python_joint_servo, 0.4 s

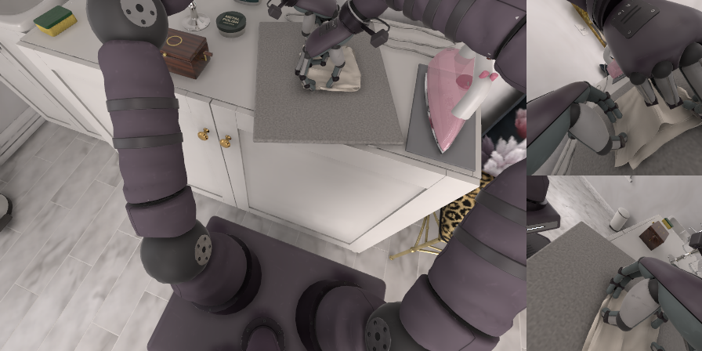R joints -7 40 40 80 -14 68 -60, 551 69 891, 4 -13 -99, -28 95 -13, 25, tips 15 22 139, 24 62 140, 6 62 140, -9 33 70, -22 32 62. L joints 14 36 31 72 14 57 -73, 673 96 898, 8 -28 -96, -26 92 -29, 26, tips 15 -21 140, 23 -62 141, 6 -63 140, -9 -32 70, -22 -32 63. Torso joints 332. Camera 32 24 1357, 43 17 -89, 36 -93 0
right.servo_j([-0.117, 0.702, 0.695, 1.401, -0.245, 1.194, -1.055])
right.gripper.move(0.025)
right.move_thumb(0.015, 0.022, 0.139)
right.move_index(0.024, 0.062, 0.140)
right.move_middle(0.006, 0.062, 0.140)
right.move_ring(-0.009, 0.033, 0.070)
right.move_little(-0.022, 0.032, 0.062)
left.servo_j([0.241, 0.626, 0.540, 1.259, 0.243, 1.000, -1.279])
left.gripper.move(0.026)
left.move_thumb(0.015, -0.021, 0.140)
left.move_index(0.023, -0.062, 0.141)
left.move_middle(0.006, -0.063, 0.140)
left.move_ring(-0.009, -0.032, 0.070)
left.move_little(-0.022, -0.032, 0.063)
torso.move(0.332)

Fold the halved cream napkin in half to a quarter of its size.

right.servo_j([-0.120, 0.689, 0.695, 1.425, -0.240, 1.183, -1.046])
right.gripper.move(0.028)
right.move_index(0.024, 0.062, 0.141)
right.move_middle(0.007, 0.067, 0.143)
right.move_ring(-0.009, 0.032, 0.069)
left.servo_j([0.258, 0.595, 0.544, 1.315, 0.262, 0.977, -1.296])
left.gripper.move(0.029)
left.move_thumb(0.012, -0.019, 0.140)
left.move_index(0.024, -0.062, 0.141)
left.move_middle(0.006, -0.062, 0.141)
